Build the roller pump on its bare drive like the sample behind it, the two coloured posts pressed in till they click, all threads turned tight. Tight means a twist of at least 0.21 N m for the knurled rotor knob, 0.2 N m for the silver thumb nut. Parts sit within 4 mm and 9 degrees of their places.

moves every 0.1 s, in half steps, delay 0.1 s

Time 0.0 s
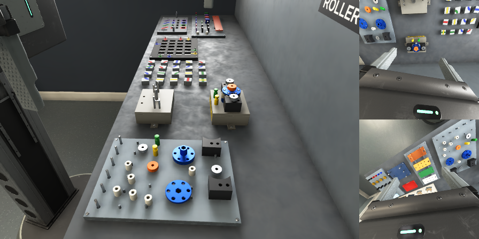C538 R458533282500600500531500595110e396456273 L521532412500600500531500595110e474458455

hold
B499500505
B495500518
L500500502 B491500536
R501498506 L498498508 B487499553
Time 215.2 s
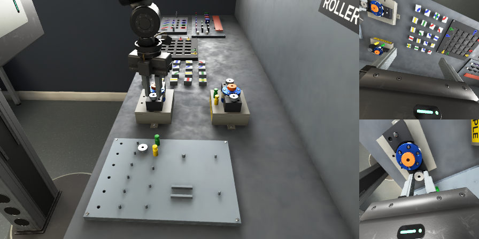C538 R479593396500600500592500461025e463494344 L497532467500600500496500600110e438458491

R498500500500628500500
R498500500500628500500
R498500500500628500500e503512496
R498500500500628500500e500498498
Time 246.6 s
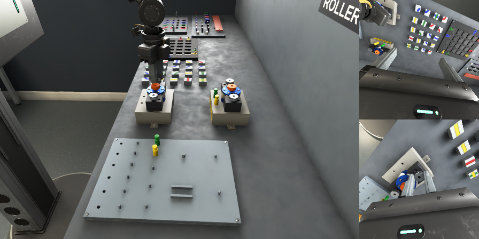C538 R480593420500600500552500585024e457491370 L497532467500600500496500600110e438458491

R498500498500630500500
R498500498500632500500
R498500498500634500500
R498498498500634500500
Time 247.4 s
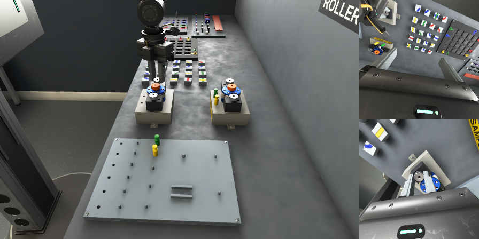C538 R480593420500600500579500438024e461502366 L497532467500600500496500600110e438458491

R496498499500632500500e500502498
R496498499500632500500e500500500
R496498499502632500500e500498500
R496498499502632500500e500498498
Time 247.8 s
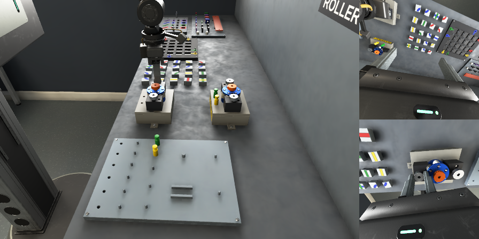C538 R480593420501600500500500400024e461503366 L497532467500600500496500600110e438458491

R496498499502632500500e500498498
R496498499500632500500e498494500
R496498499500632500500e500500500
R496498499502632500500e500498500
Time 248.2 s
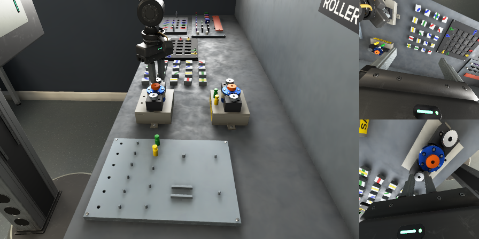C538 R480593420500600500423500437024e461502366 L497532467500600500496500600110e438458491

R498498502502632500500e500498498
R498498502500632500500e500500500
R498498502500634500500e500502500
R498498502500634500500e500504498
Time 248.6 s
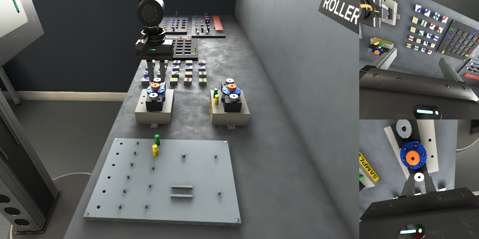C538 R480593420500600500402500520024e461502366 L497532467500600500496500600110e438458491

R498498500500632500500e500502498
R498498500500606500500
R498498500500556500500
R498498500500518500500
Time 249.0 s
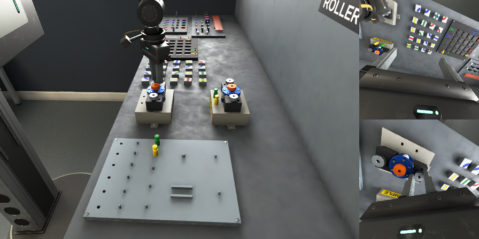C538 R480593420500600500450500587024e461503365 L497532467500600500496500600110e438458491

hold
hold
R498498500500500500510
R498498500500500500507
hold
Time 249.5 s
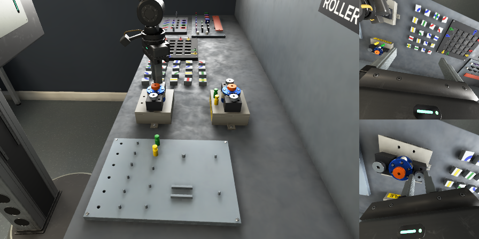C538 R480593420500600500457500590024e461504365 L497532467500600500496500600110e438458491

R500498500
R500500500500492500500e498488500
R500500500500450500500
R500500500500404500500
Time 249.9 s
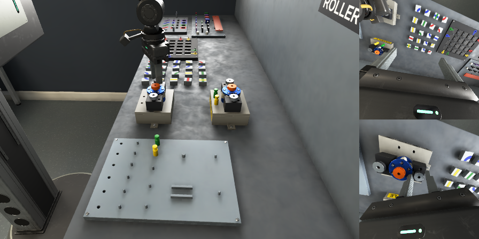C538 R480593420500600500456500590031e461503366 L496532467500600500496500600110e438458491

R500500500500376500500
R500498500500370500500e490466510
R500498500500368500500
R500498500500370500500
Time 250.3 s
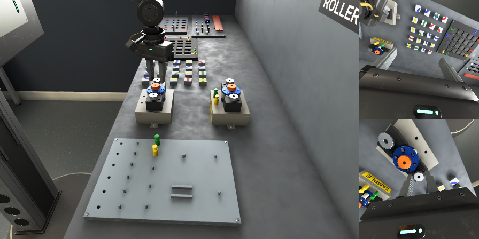C538 R480593420500600500407500537031e460498367 L497532467500600500496500600110e438458491

R498500500500368500500
R500500500500368500500e495486505
R500500500500368500500e498492502
R500500500500370500500e500500498
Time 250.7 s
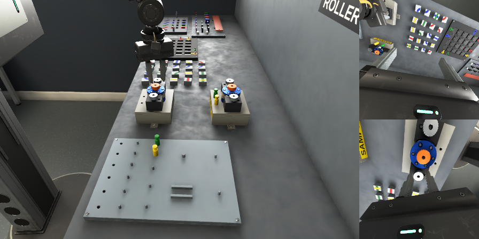C538 R480593420500600500408500461031e458493369 L497532467500600500496500600110e438458491

R500500498500368500500e500500498
R500500500500366500500e500502498
R500500500500368500500e500500500
R500500500500368500500e500500500
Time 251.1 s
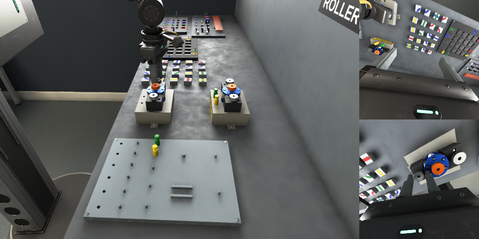C538 R480593420500600500472500404031e458493369 L497532467500600500496500600110e438458491

R500498500500370500500e502504498
R500500500500368500500e500500500
R500500500500368500500e500500500
R500500498500368500500e500500500
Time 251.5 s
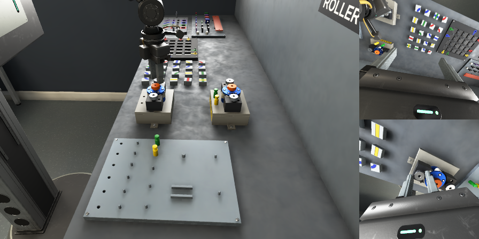C538 R480593420500600500566500425031e458493369 L497532467500600500496500600110e438458491

R498498500500368500500e500498500
R500500500500368500500e500500500
R500500500500368500500e500500502
R500500500500368500500e500502500
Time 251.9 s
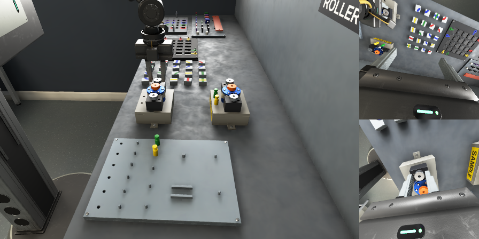C538 R480593420500600500600500492031e458493369 L497532467500600500496500600110e438458491

R500500500500368500500e500500500
R498500500500376500500e498494500
R498500500500416500500
R498498500500464500500
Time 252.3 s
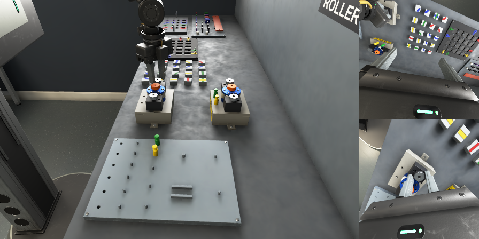C538 R480593420500600500569500572031e458492369 L497532467500600500496500600110e438458491

R500498500
hold
hold
hold
R500500500500500500469
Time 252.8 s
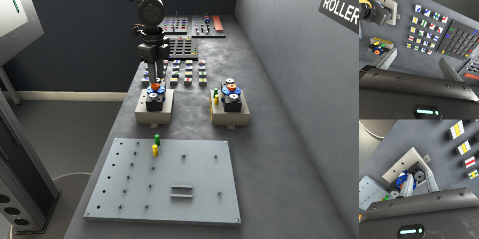C538 R480593420500600500548500588031e457492370 L497532467500600500496500600110e438458491

hold
hold
hold
R498500498500508500500
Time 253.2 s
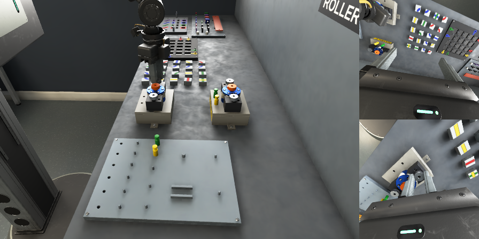C538 R480593420500600500548500588025e457492370 L497532467500600500496500600110e438458491

R498500500500548500500
R498500500500592500500
R498500500500620500500
R498500498500626500500
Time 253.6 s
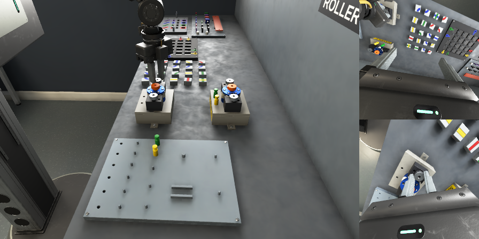C538 R480593420501600500578500562025e458494369 L497532467500600500496500600110e438458491

R498500498500628500500
R498500498502628500500
R498500498502628500500
R498500498500628500500e505520495
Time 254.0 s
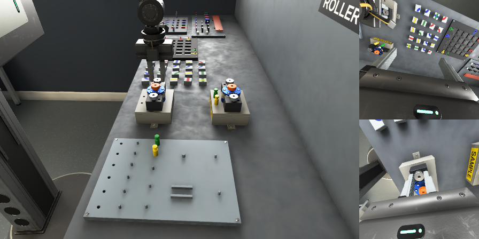C538 R480593420500600500600500492025e461500366 L497532467500600500496500600110e438458491

R496500497500630502500e500500502
R496500497500628502500
R496500499500626502500e500500500
R496500499500628502500e500500502
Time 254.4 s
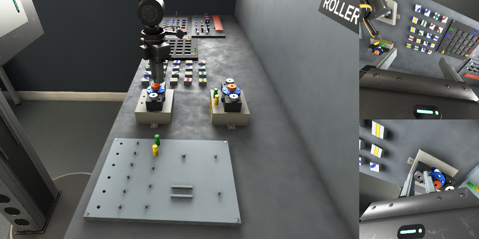C538 R480593420501600500559500419025e461502365 L497532467500600500496500600110e438458491

R496500499500628500500e499500504
R496500499500628500500e500502500
R496500499500628500500e500500502
R496500499500626502500e500500500
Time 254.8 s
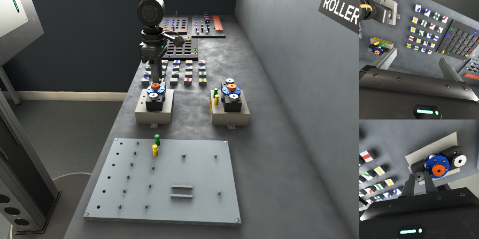C538 R480593420501600500467500406025e461503366 L497532467500600500496500600110e438458491

R496500499502628500500e500498500
R496500499500628500500e500502498
R498500500500628500500e500502500
R498500500500630502500e500500502
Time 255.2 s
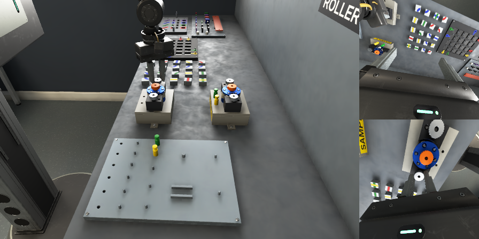C538 R480593420501600500407501463025e461502365 L497532467500600500496500600110e438458491

R498500498500630502500e500500500
R498500500500628500500e500500500
R498500500500630500500e500502498
R498498500500626500500e500500500
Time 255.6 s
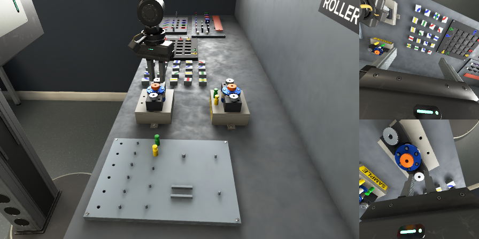C538 R480593420500600500411500547025e461503366 L497532467500600500496500600110e438458491

R498498500500600500500
R500498500500570500500
R500500500500540500500
hold
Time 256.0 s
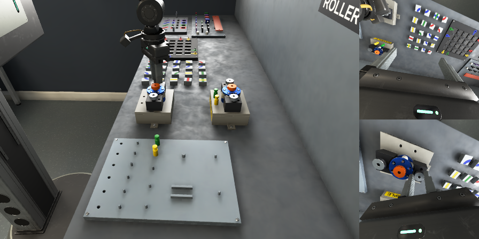C538 R480593420500600500454500589025e461504365 L497532467500600500496500600110e438458491

hold
hold
R500500500500500500510
R500500500500500500506
hold
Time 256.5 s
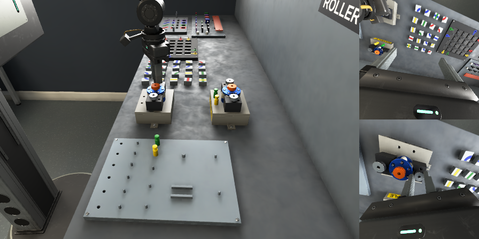C538 R480593420500600500457500590025e462504365 L497532467500600500496500600110e438458491

hold
hold
hold
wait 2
R498480500500486500500e496476499
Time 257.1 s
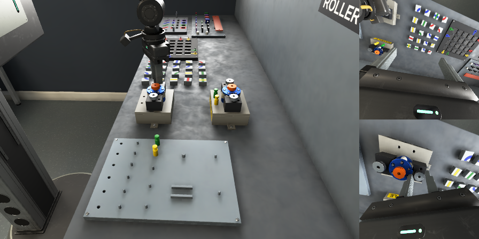C538 R480593420500600500457500590031e462504365 L497532467500600500496500600110e438458491

R499462494500472500500
R501458462500460500500
R501468423500456500493
R504482393500454500500
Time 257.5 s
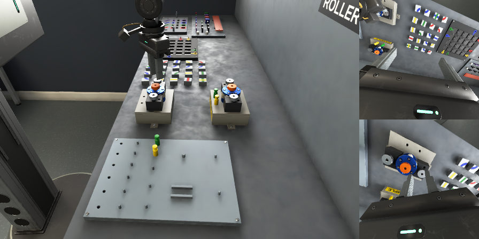C538 R480587416500600500440500580031e461499363 L496532468500600500496500600110e438458491

R504494383502452500500e507474389
R505502379500450500500
R503502380500450500500
R502506382500448502500
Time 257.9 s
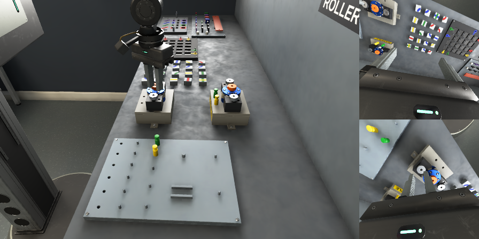C538 R481586393501600500417500556024e463494342 L497532467500600500497500600110e438458491

R502514382500448502500
R505524381498448500500e483498409
R504532385498450500500e480502413
R504544397500452500500e482514423
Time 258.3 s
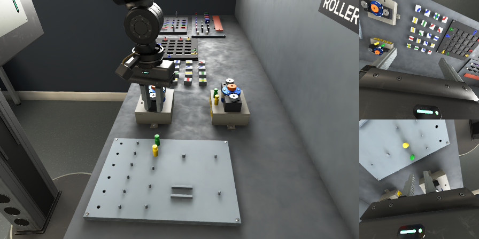C538 R482589370500600500403500524024e461493321 L497532467500600500496500600110e438458492

R502554415500456500500
R501556441500458500500
R502546468500464500500
R502526490500478500500
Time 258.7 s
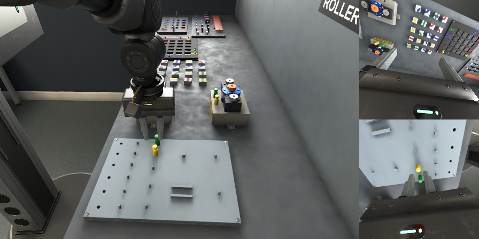C538 R482599355500600500400500494024e458497308 L497532467500600500496500600110e438458491

R500510498
R498500502498498500500
R498500500
hold
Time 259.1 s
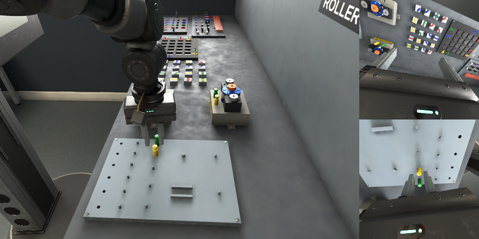C538 R482601354500600500401500488024e458499308 L497532467500600500496500600110e438458491

R500508500
R500518500
R500528500
R500532500
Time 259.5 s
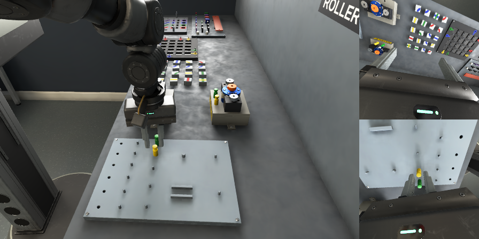C538 R482604354500600500401500488024e459500308 L497532467500600500496500600110e438458491

R500526500
R500514500
hold
hold
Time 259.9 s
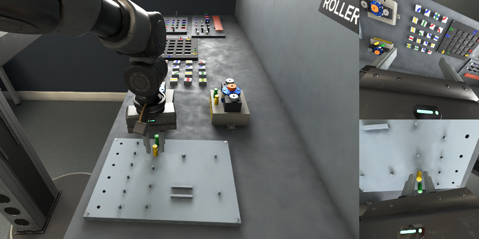C538 R482608354500600500401500488024e459504309 L497532467500600500496500600110e438458491

R500500502500500500476
hold
R500500500
hold
hold
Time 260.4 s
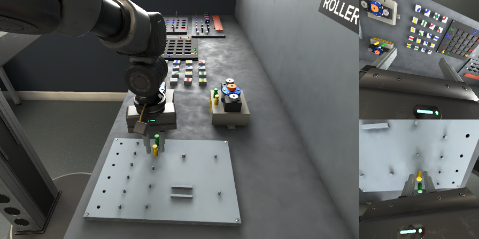C538 R482608354500600500401500488024e459504309 L497532467500600500496500600110e438458491

hold
hold
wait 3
R498480502500482500500
R497458506500464500500
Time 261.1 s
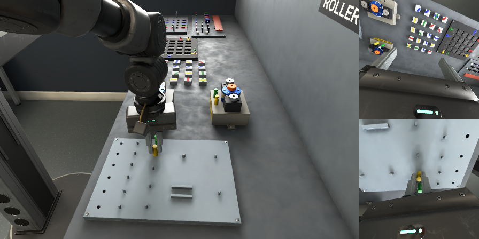C538 R482608354500600500401500488012e459504309 L497532467500600500496500600110e438458491

R494430521500448500500e492438511
R488418542500444500500e493428527
R480418570500440500500e497430548
R473430588500436500500e502442565
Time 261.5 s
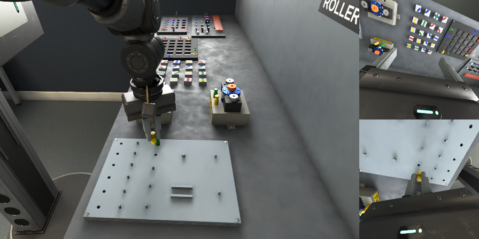C538 R481596358500600500409500459012e458494311 L497532467500600500496500600110e438458491

R470446602500434500500e505452580
R469456608500434500500
R466468612500434502500
R466478614500434500500
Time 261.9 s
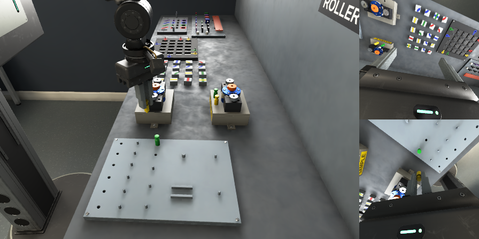C538 R476585376500600500435500424012e459484326 L497532467500600500496500600110e438458491

R466490614502438500500
R469504610502440500500e497496601
R477540577500446500500
R488572540500454500500
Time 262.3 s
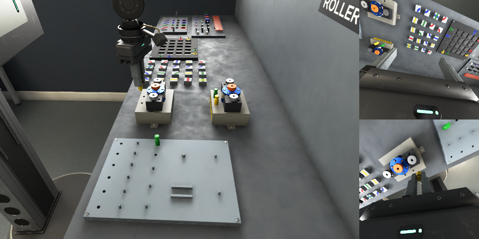C538 R470582396500600500468500405012e459481345 L496532467500600500496500600110e438458491

R495578513502470500500
R502560502
R500532498
R498512500
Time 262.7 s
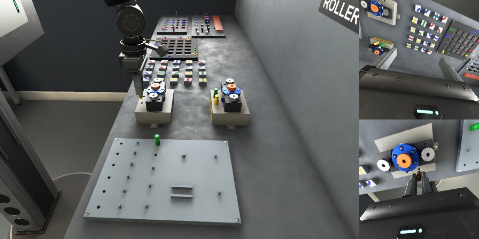C538 R467594404500600500495500400012e461490353 L497532467500600500496500600110e438458491

hold
R500500500
hold
hold
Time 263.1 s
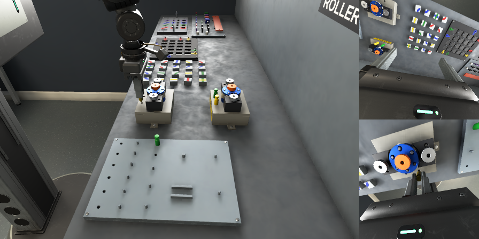C538 R467597404500600500495500400012e461491353 L496532467500600500496500600110e438458491

R500502498
R500506500
R500512500
R500514500
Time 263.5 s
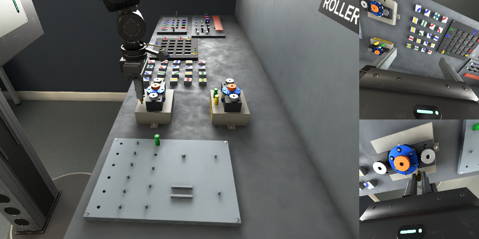C538 R468597403500600500495500400012e461492353 L497532467500600500496500600110e438458491

R500516500
R500512500
hold
hold
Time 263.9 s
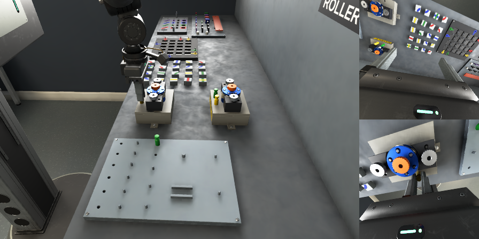C538 R468600404500600500495500400012e462494354 L496532467500600500496500600110e438458491

hold
R500512500
R500518500
R500522500
R500526500
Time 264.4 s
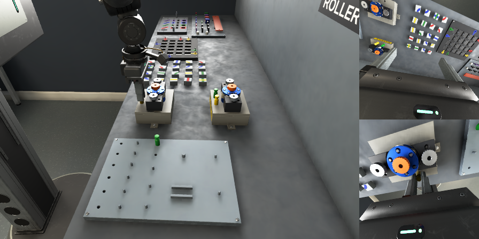C538 R468600404500600500495500400012e462494354 L496532467500600500496500600110e438458491

R500526500
hold
hold
hold
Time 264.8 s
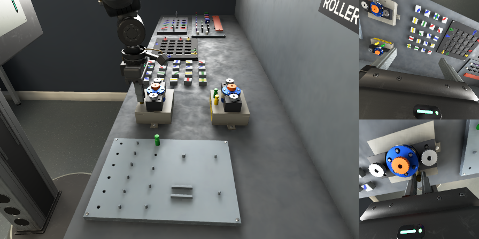C538 R468600404501600500495500400012e462495354 L496532467500600500496500600110e438458491

R500508500
R500498500
R500496500
R500494500
hold
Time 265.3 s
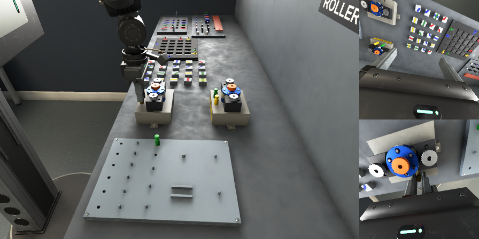C538 R468600404500600500495500400012e462494354 L497532467500600500496500600110e438458491

hold
hold
R500496500
R500498500500500500510
R500498500500500500508
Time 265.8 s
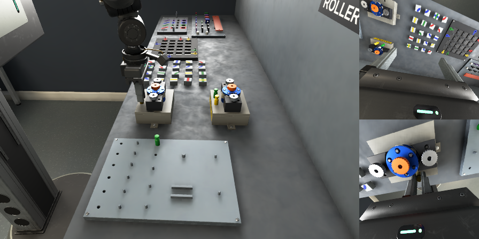C538 R468600404500600500495500400012e462494353 L497532467500600500496500600110e438458491

hold
hold
hold
hold
R498482500e493478503
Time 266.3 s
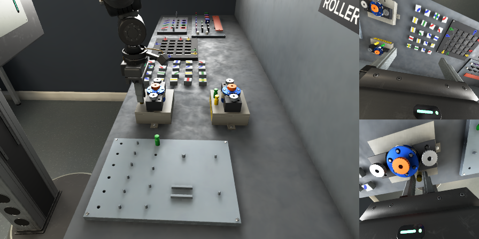C538 R468600404500600500495500400020e462494353 L497532467500600500496500600110e438458491

R498458500e490462498
R501428496
R505414487
R517432454
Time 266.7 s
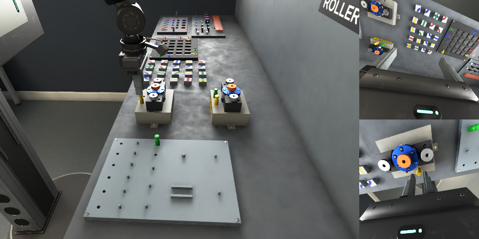C538 R468591403500600500495500400020e460488353 L497532467500600500496500600110e438458491

R530466418498500500504
R539496393
R542514390e498502414
R539528391e498512416
